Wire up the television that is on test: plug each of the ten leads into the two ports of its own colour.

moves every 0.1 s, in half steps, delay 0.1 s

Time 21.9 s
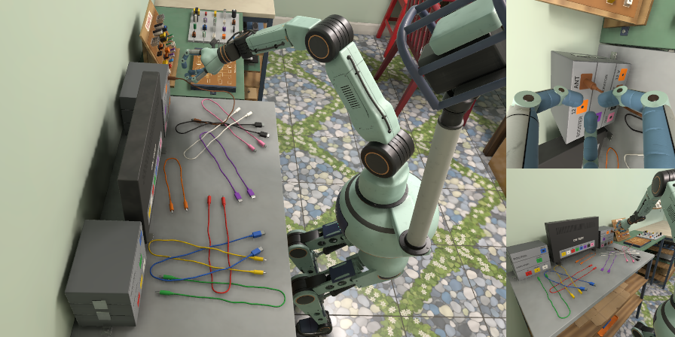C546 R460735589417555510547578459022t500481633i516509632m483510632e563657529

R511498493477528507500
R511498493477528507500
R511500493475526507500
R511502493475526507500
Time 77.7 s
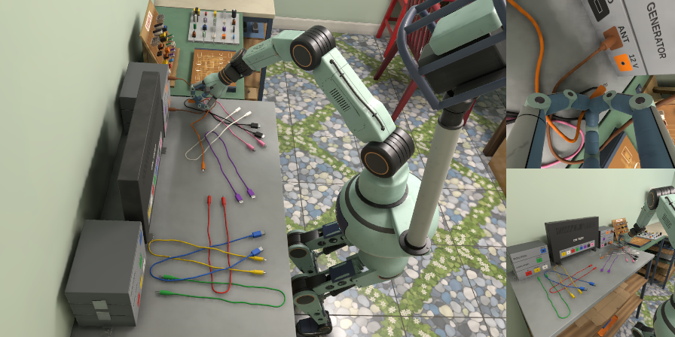C546 R463770592433574498461466586001t500491633i506503630m493507634e553676541

R460502497t500507495i495497497m508493492
R478498497
hold
R500500500500500502500m509493493
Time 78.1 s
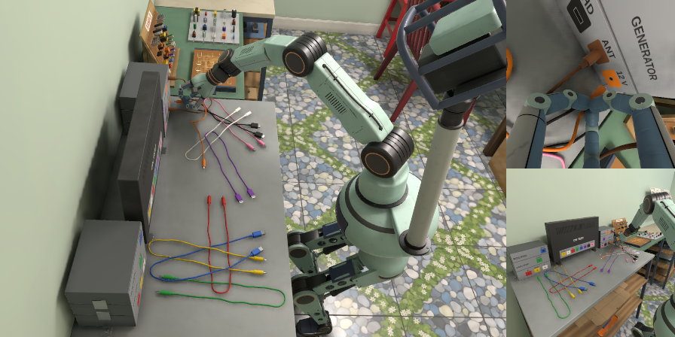C546 R456770592432574498461466586001t500491633i506503630m493507634e551679541

hold
hold
hold
hold
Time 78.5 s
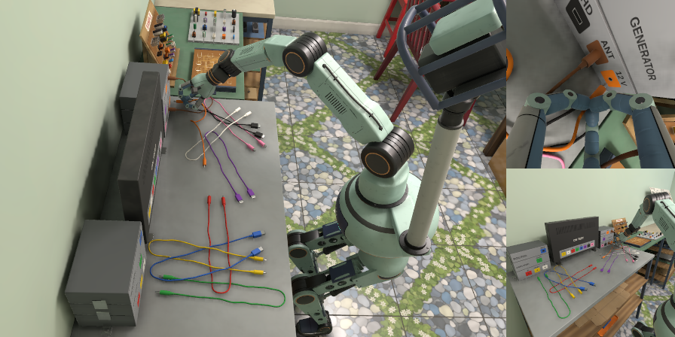C546 R456770592432573498461466586001t500491633i506503630m493507634e551679541

hold
hold
hold
hold
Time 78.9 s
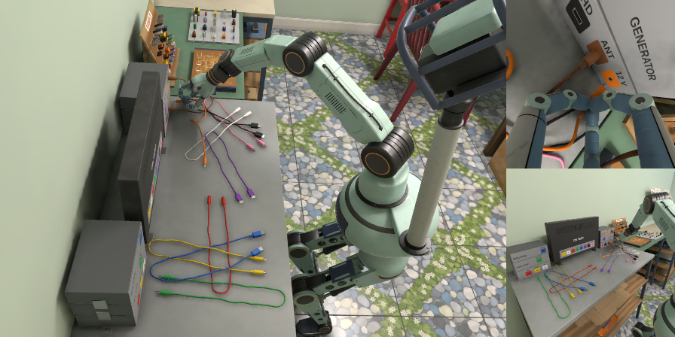C546 R456770592432573498461466586001t500491633i506503630m493507634e551679541

hold
hold
R490500499500506500500
R480500497502510500500
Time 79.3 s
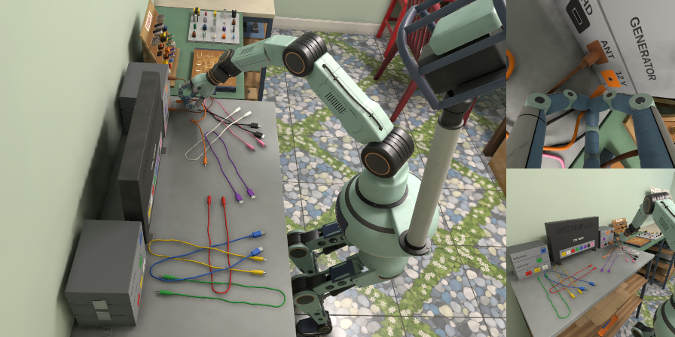C546 R456770592432573499462466586001t500491633i506503630m493507634e550679540

R482504500502508500500
R490508503
R493508505
R493506505
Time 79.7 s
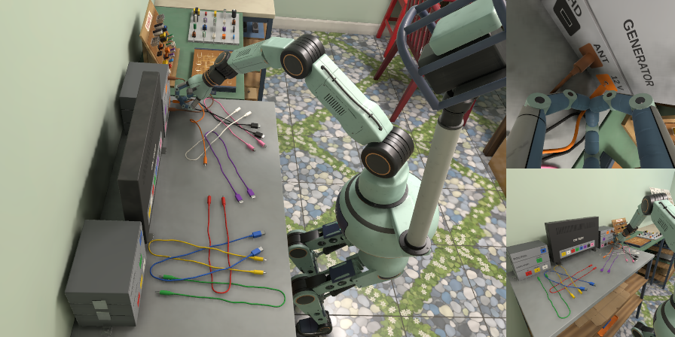C546 R453772592432573502466465587001t500491633i506503630m493507634e549681540

R494502501500500502500
R494500499499500504500
R490496497499500506500t500508495i494497496m510492492
R491494495499500508500t500509494i493496495m511491490
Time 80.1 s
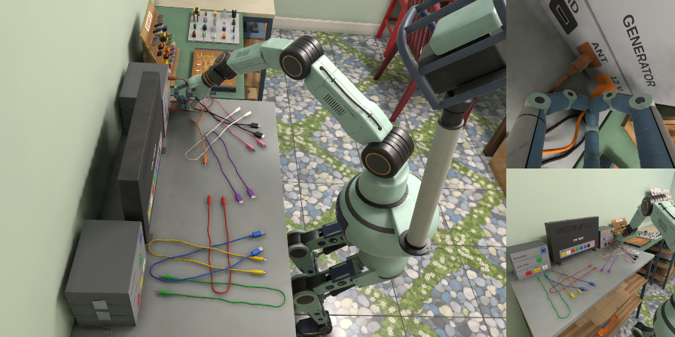C546 R452772592430571502467465588001t500491633i506503630m493507634e549681540

R491496495i492495494m512491489
hold
hold
Rt500510493
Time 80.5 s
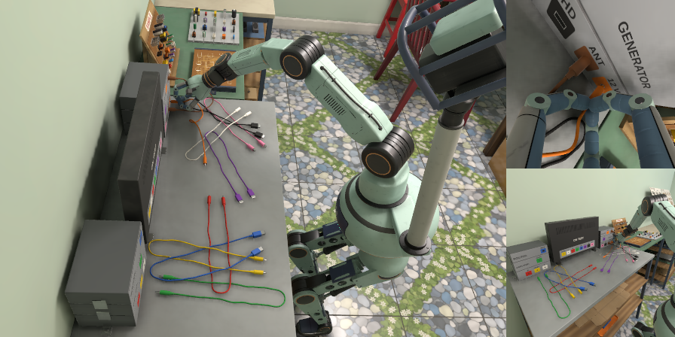C546 R451771592428570502468464588001t500491633i505503630m492507634e549681540

hold
hold
R492500497501500506500t500513490i488493490m517488484
R490500497501500510500t500514489i487492488m518487482
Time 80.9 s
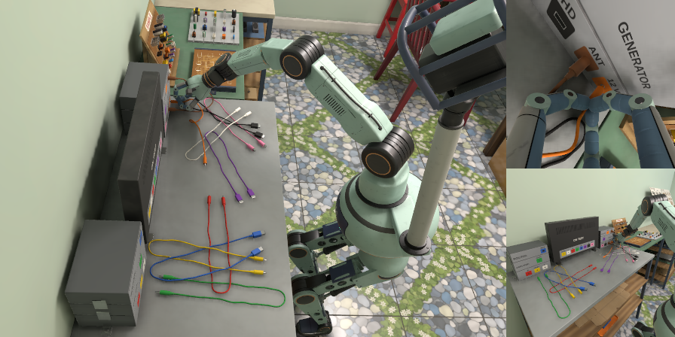C546 R451771592426568503469463588001t500491633i505503630m492506634e549681540

R484502498500500512500
R478502499501498510500t500515489
R474500499501498506500
R474500499499500504500
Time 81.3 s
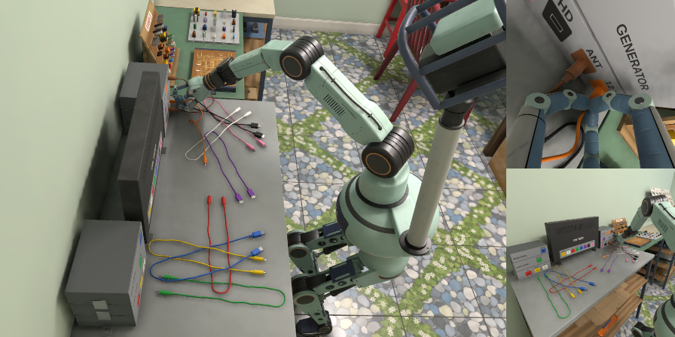C546 R450771592423564502470461587001t500491633i505503630m492506634e549682541

R472500496
hold
hold
R486500498t500514491i489494491m517489485
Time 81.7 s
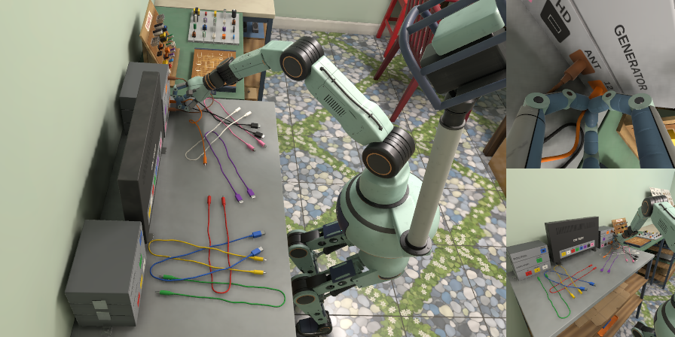C546 R449771592423563502471461588001t500490633i505502629m492506633e549683541

R496500498t500511494i492496495m514491489
R502500498t500509495i494497497m511492492
R504502499t500508495i496498497m510493492
R504502499t500504496i499499498m505495494
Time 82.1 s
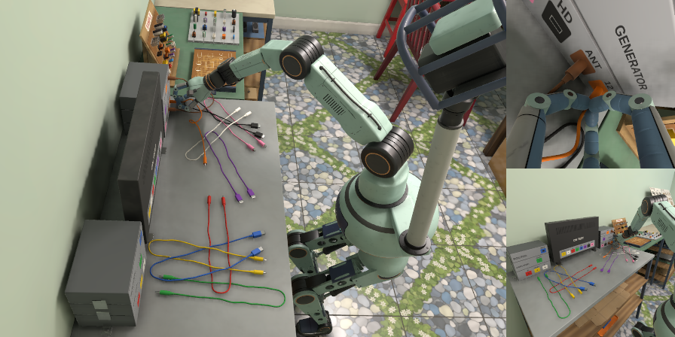C546 R450771592422563502471461587001t500491633i505503630m492507634e549682541

R504502499t500496498i506503501m497499497
R506500499t500490500i510506502m492502498
R508498499t500489501i510506503m491503499
R506498499t500490501m491503500
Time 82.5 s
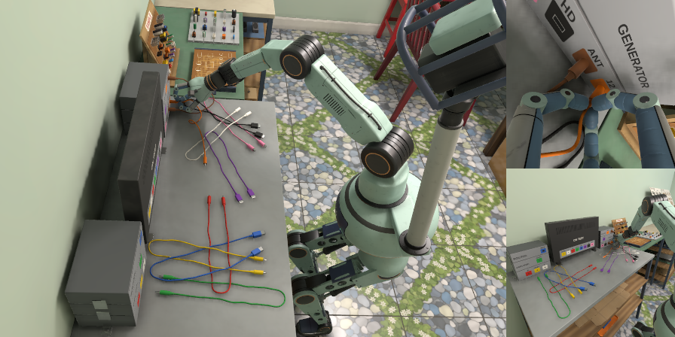C546 R451771591422563502471461587015t500484633i513508632m487508632e549681541

R506496501t500493500m496502501
R510490501
R518484500
R536482499494502497500t500499500m501500500
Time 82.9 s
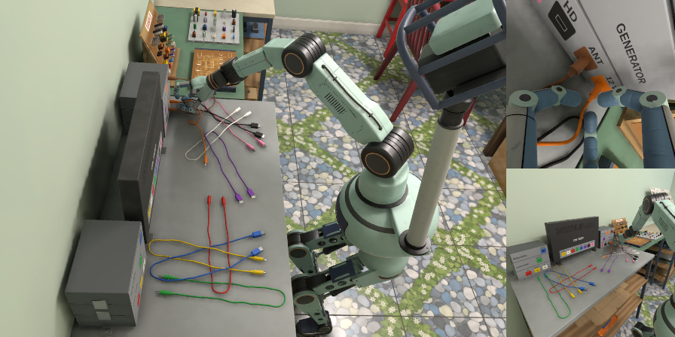C546 R453769592422563502471461587024t500478632i516509633m483510633e551678540

R555482495489506495500i501500500
R570476487481508492500t500503500
R580468476475506489500
R571464465471504488500t500503500
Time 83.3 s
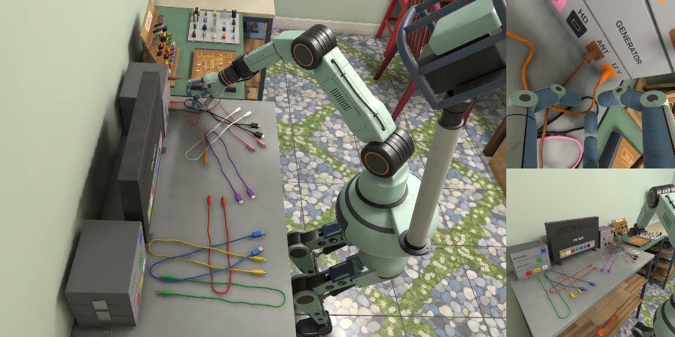C546 R468764589426567498474474593023t500479632i517509633m483510633e558668538

R558462453467502488500
R541466445466500486500
R528472441466496484500
R518476438468494482500
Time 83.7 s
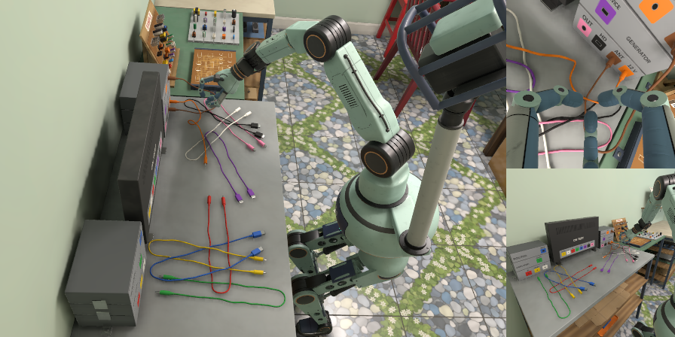C546 R479756575435573478472504596023t500481632i517509633m484510633e563660534

R512480439470494480500
R506486438473494476500
R500490439475492475500
R497496441477492473500
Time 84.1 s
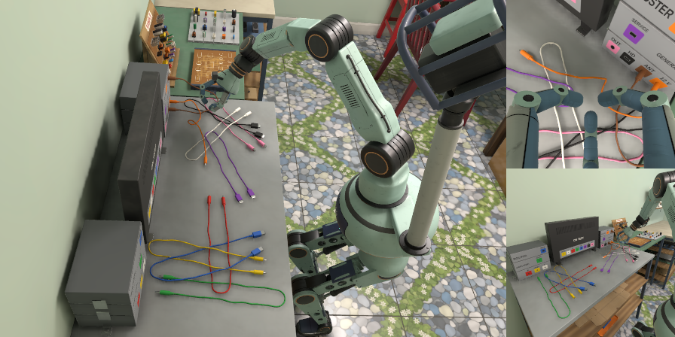C546 R481753561450577461471527592023t500481632i517509633m484510633e562659531

R497502441479492471500
R495508443484492470500
R495512445488492468500
R495516447490492466500
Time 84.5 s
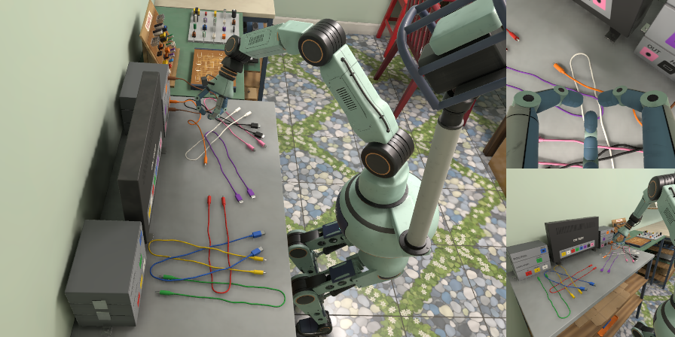C546 R481755548472582450474544586023t500481632i517509633m484510633e557663530

R494522449492494467500
R494528453494494465500
R496534455496496465500
R497544461500496466500
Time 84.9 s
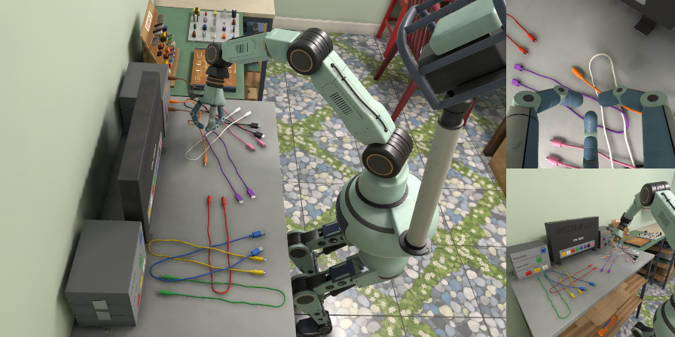C546 R481761539493584447483552584023t500481632i517509633m484510633e549671528

R498546469502496470500
R498530482500498482500
hold
hold
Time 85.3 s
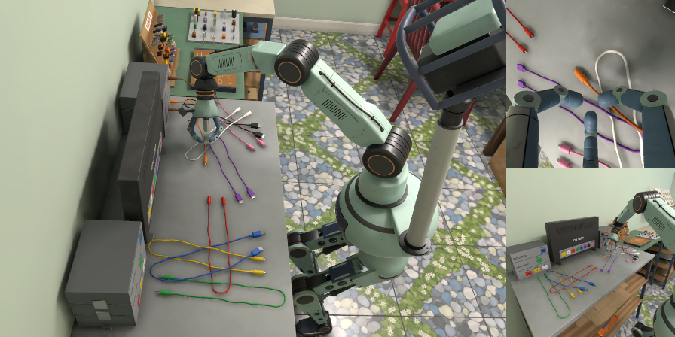C546 R481767535507585448489553584023t500481632i517509633m484510633e544677527

R500500500500500500500
hold
R500502498500502500500t500504500i497498500m503498500
R502510484500508500500t500501499i497498498m503498498
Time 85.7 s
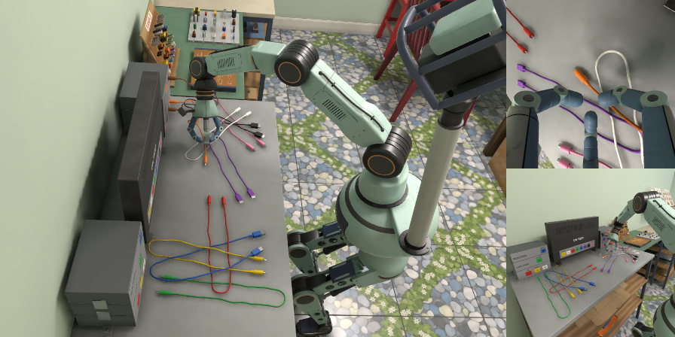C546 R481767535507585448490553584022t500481632i516509633m484510633e544677527

R502520468500514500500t500503500i497499500m503498500
R503524462500516500500i497499499m502498499
R505526464500516500500i499500501m501500501
R503526476t500501500i497498499m502499499
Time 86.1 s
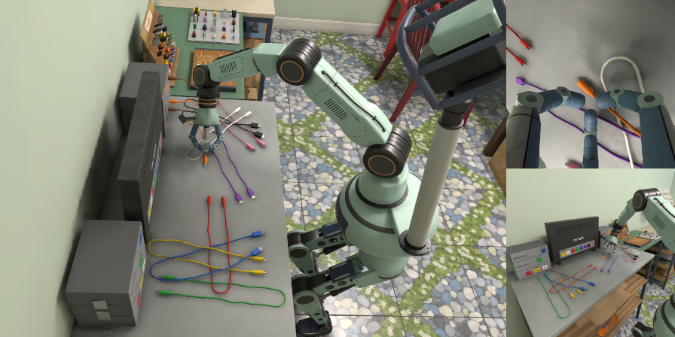C546 R482773526500585447500553585015t500484632i513508632m487508632e545674524

R500524488i500500501m500500501
R499520496i501500500
R500514498
hold
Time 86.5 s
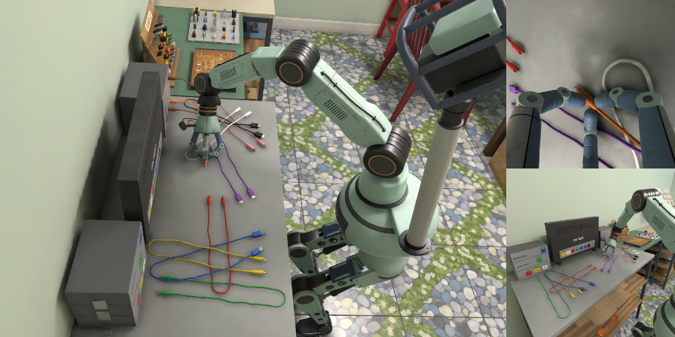C546 R481777525500585447500553585014t500485632i513507632m488507632e544675523

Rm499501500
Ri501501501
hold
Ri501502501m498502501
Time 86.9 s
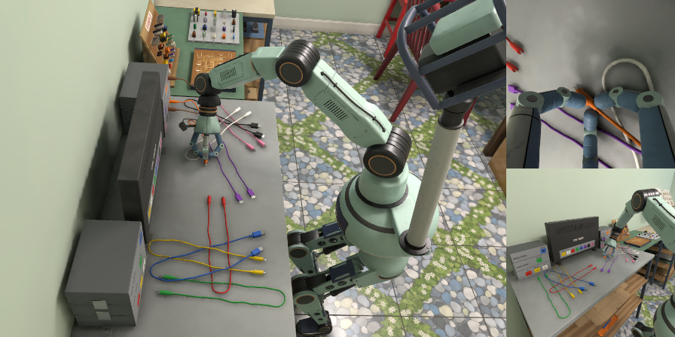C546 R481777525500585447500553585014t500485632i513507632m488507631e543675523

Rm498502502
R500502500t500504500i497499501m502499501
Rm503499501
Rt500504501i496498501m504498501
Rt500504500i496498500m504498500
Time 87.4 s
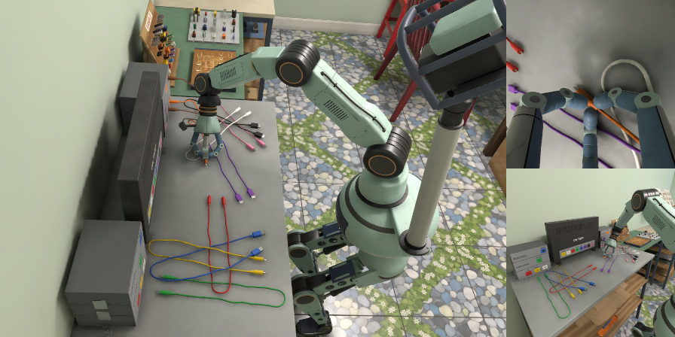C546 R481777525500585447500553585008t500488632i510506633m489506633e544675523

Rt500504500i495498500m504498500
Rt500500499i498499499m501500499
Rt500502499i495497497m505498497
Rt500503499i494497495m507497496
Rt500503499m507497496
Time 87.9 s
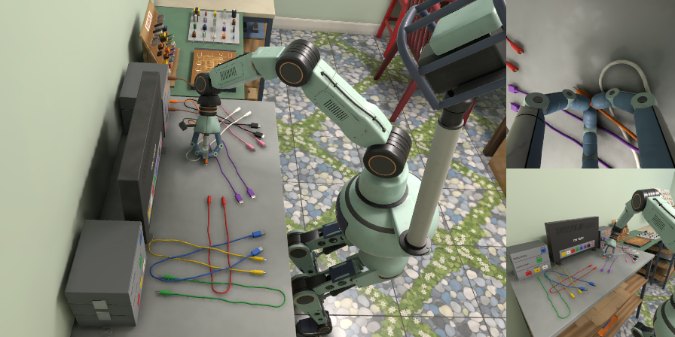C546 R481777526500585447500553585005t500490631i509505634m490505633e544675523

hold
hold
R500496498
R500488498
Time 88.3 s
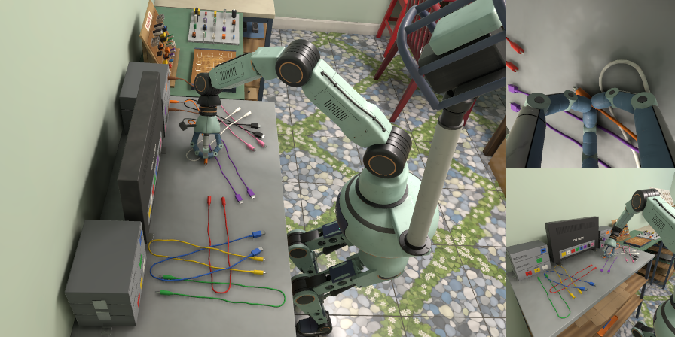C546 R481776525500585447500553585002t500493630i509504633m491504633e544675523

R500480500
R500474502
R500468502
R500464500
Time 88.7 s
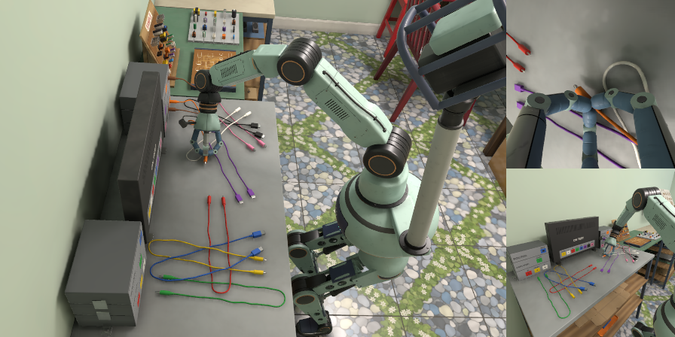C546 R481772525500585447500553585002t500493630i509504633m491504633e545672522

R500460500
R500460500
R500476500
hold
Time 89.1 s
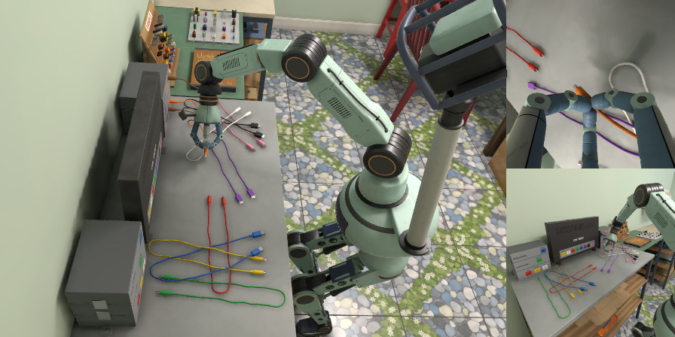C546 R482764525500585447500553585002t500493630i509504633m491504633e548669521

hold
hold
Ri494498496
hold
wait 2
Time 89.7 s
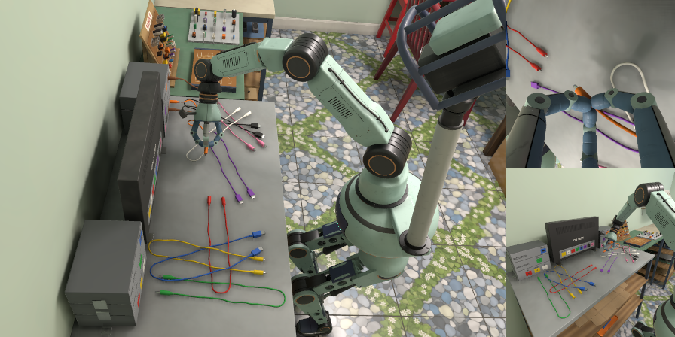C546 R482763525500585447500553585002t500493630i509504633m491504633e547669521

hold
R500498500
hold
hold
R499488506502510502500t500503499i491496494m509496494
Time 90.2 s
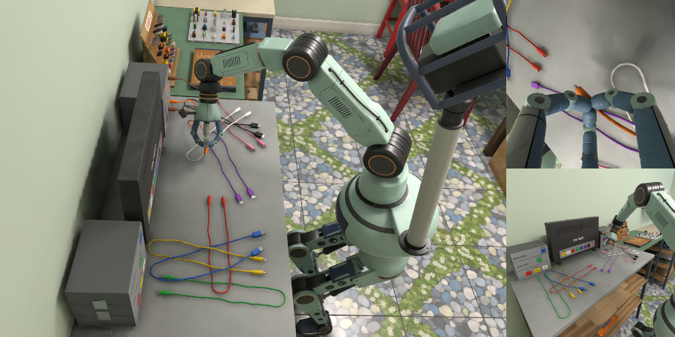C546 R482763525500585447500553585002t500493630i509504633m491504633e548669521

R496468514503524504500t500505497i488494491m512495491
R497458522503532504500
R496462530503534504500t500505497
R493468535503536504500
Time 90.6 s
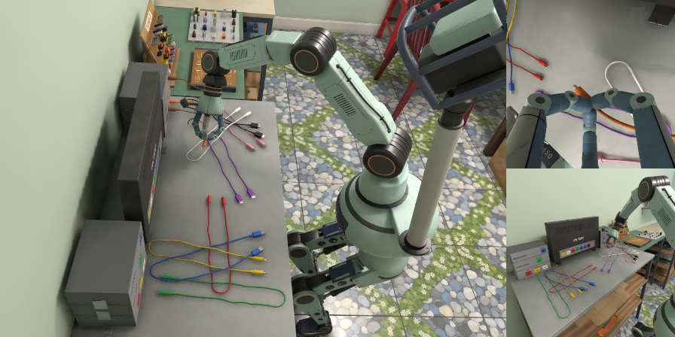C546 R480755531484586451519551584001t500494630i509504633m491504633e554662520

R491470535503536504500
R491472537501534504500m512494491
R491474539501534504500
R491476541501534504500
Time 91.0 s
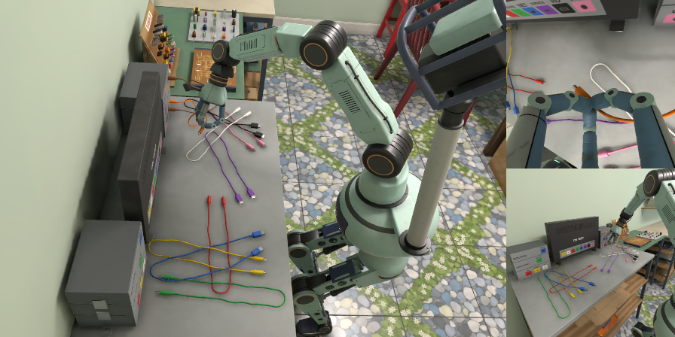C546 R478749539471586458537551578001t500494630i509504633m491504633e559657520

R493478539499536504500
R491478539499536504500
R489478541499534506500
R489480541499534506500
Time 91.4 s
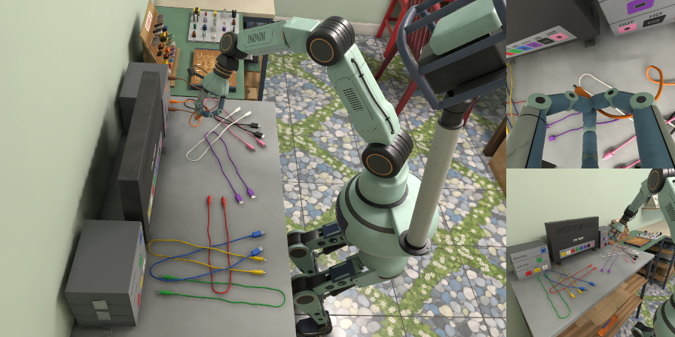C546 R475744548458584466555553565001t500494630i509504633m491504633e562654521

R490480543499534506500
R488480543497534506500
R487482543497534506500
R484484544497534508500
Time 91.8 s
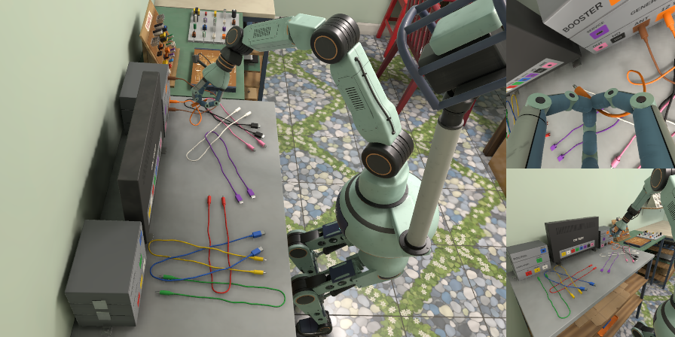C546 R472740559446581479568557545001t500494630i509504633m491503633e565652521

R483486542495534507500
R481488542495534507500
R479492542495534509500
R475498541493534509500
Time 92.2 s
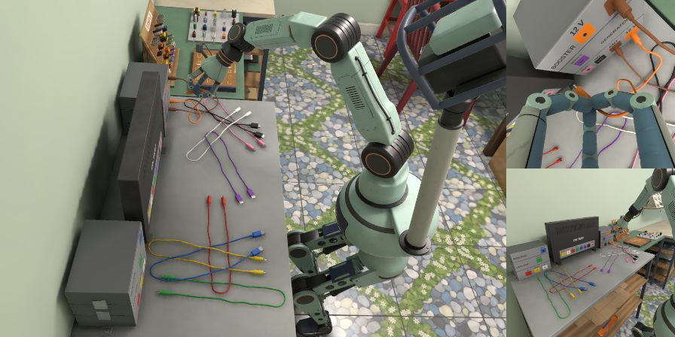C546 R467737567438578489573563526001t500494630i509504633m491503633e565653522

R469504540491532509500
R459516533491530507500
R453532522491526505500
R462528511493516505500
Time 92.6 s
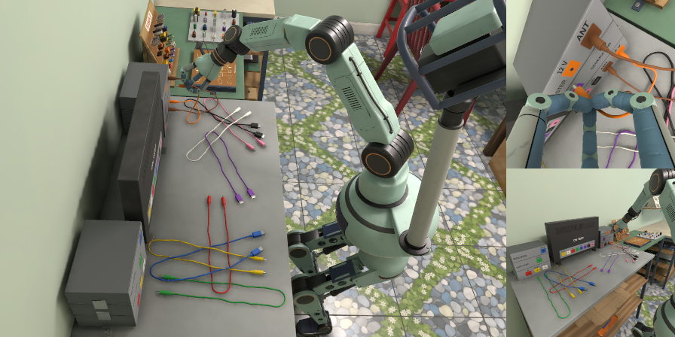C546 R459741575433574497574567505001t500494630i509504633m491503633e560658525

hold
hold
hold
R500500500
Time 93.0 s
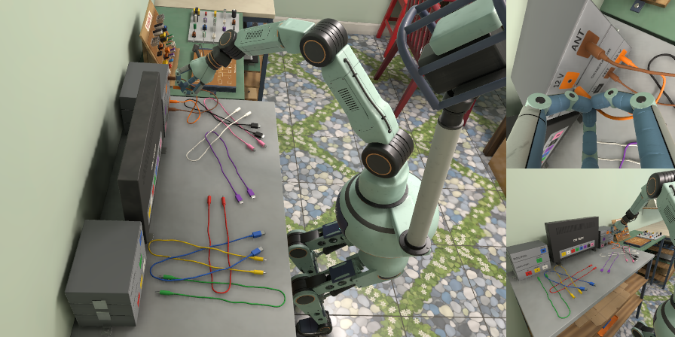C546 R457742575432573498573568502001t500494630i509504633m491503633e559659526

hold
R494500499
R484500500502500500500
R482502500
R488506497
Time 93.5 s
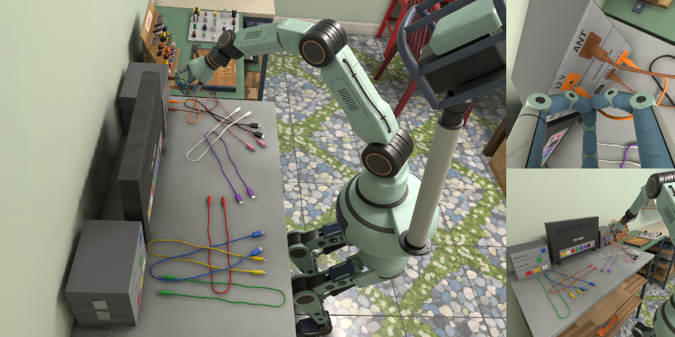C546 R454742575432573499573568502001t500494630i509503633m491503633e558661526

R493508495
R495508495
R495504495500500502500
R494500497499502504500
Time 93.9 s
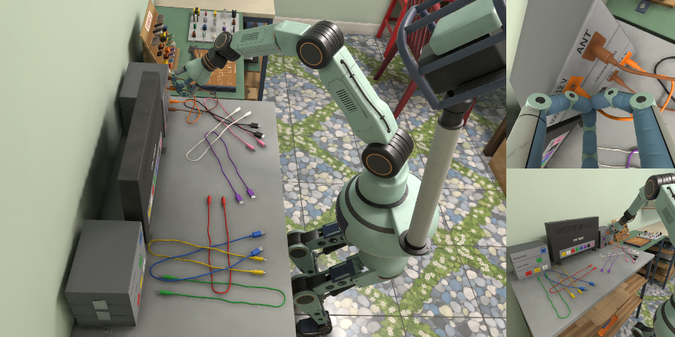C546 R453744574432573499573568502001t500494630i509503633m491503633e557661526

R492496499499500506500
R490494501501500508500
hold
hold
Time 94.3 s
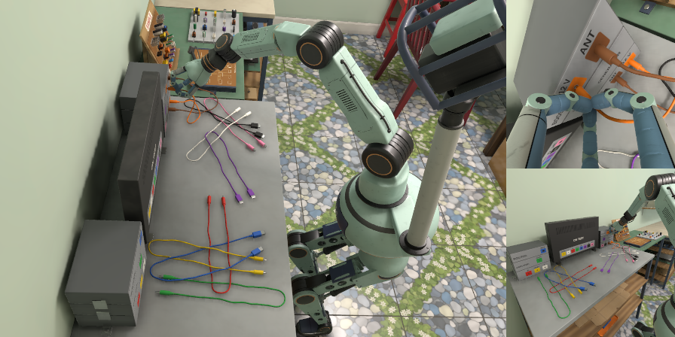C546 R452743574428570499570572502001t500494630i509504633m491504633e557661526

R494498499500500502500
hold
hold
hold
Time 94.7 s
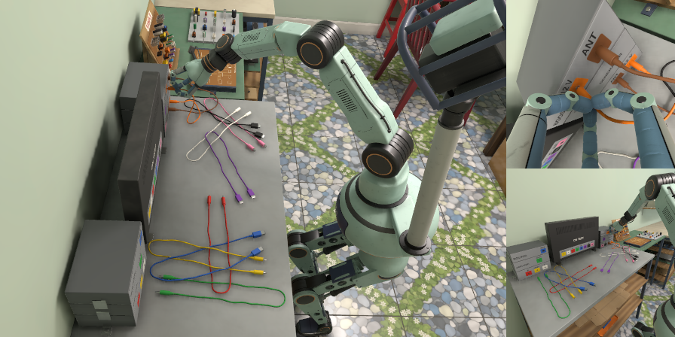C546 R451743574428569499569572502001t500494630i509504633m491504633e557661526

hold
hold
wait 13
R494502499499500506500t500508495i483491486m517492486
R490502499498500512500t500509494i481490484m518491484
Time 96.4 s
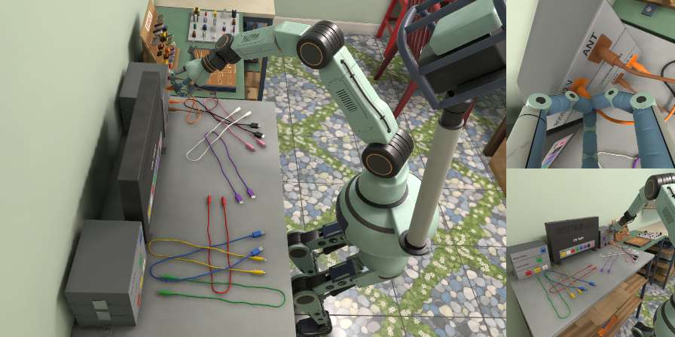C546 R451743574426567499567574502001t500495630i509504633m491504633e557661526

R484502500500500512500t500509494i481490483m519490483
R478500499501500508500t500509494
R476500499
R474500499
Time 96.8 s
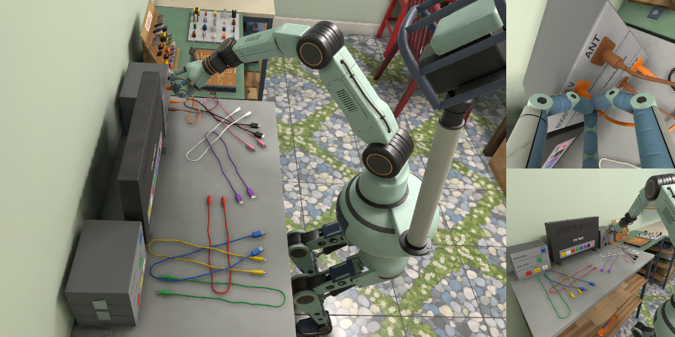C546 R450743574423563499563577502001t500496629i509506633m491506633e556662527

hold
hold
hold
R488504498t500504497i484490488m516490488
R498504498t500502499i487491491m513491491
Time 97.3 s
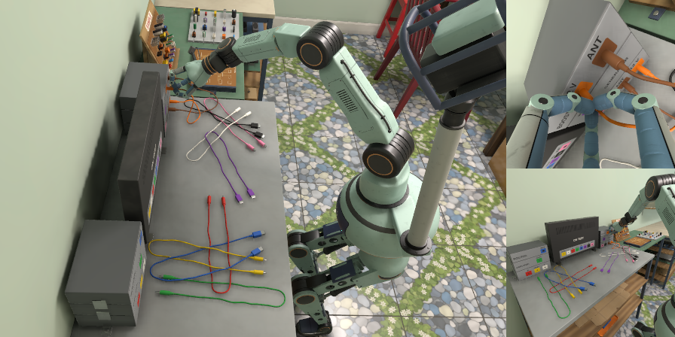C546 R450742574423563499563577502001t500497629i509506633m491507633e556662527

R502504498t500501500i489493493m510493493
R504504499t500501500i491494494m509494494
Rt500498501i494497495m505497495
R504502501t500491502i502502498m498502498
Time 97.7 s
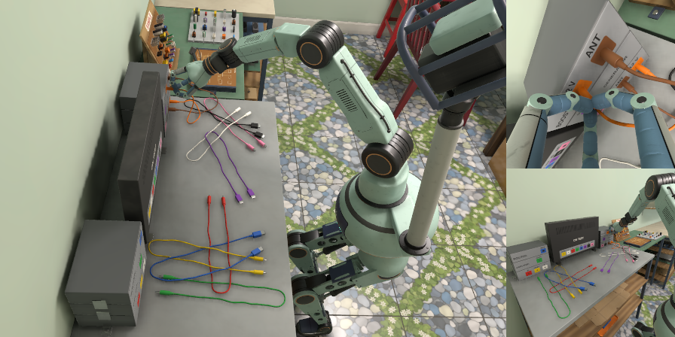C546 R450743574422563499563578502001t500494630i509504634m491504633e557661526

R504500501t500487503i507505499m493505499
R506498499i508506500m492506500
R506496499m493505501
R506496501t500498500m497502501
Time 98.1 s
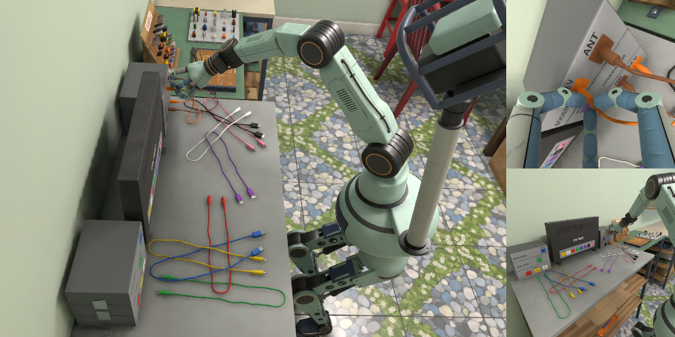C546 R451743574422563499563578502018t500482633i515508632m485508632e558660526

R510492501i501501500
R514484498
R524472487508506501500
R532464472516512500500
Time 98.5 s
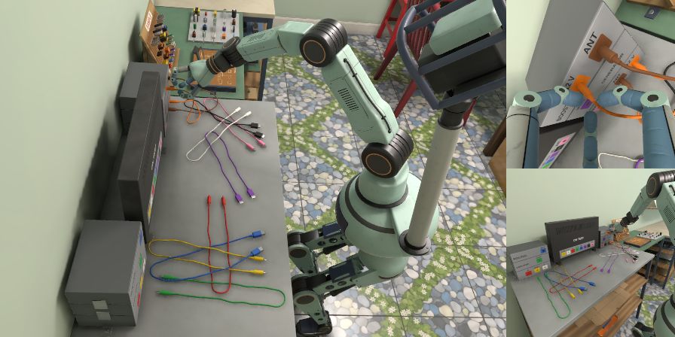C546 R455739573422563502563578502022t500481633i517510633m483510633e561656523

R538470442519512496500
R541484416521510491500
R538498406522508487500
R532508403520504486500
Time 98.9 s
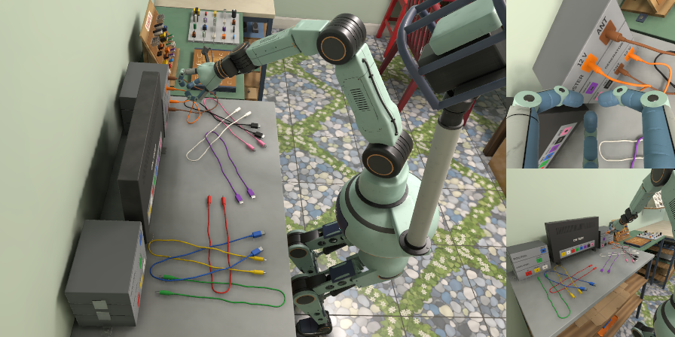C546 R463735560425564517566575508022t500481633i517510633m483510633e570645508

R531514401518502484500
R531518399519500480500
R527522401519496480500
R525526402517494480500
